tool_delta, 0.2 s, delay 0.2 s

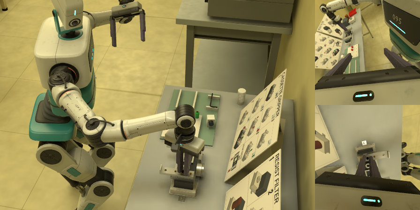R 73 1177 1017, 0 100 1, -85 0 53, 14. L -144 1008 1607, 5 63 -77, -93 32 20, 128. Base. Camera 1269, -1 65 76, 100 2 0

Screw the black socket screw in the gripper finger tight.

R500500500500500394500 L500500500
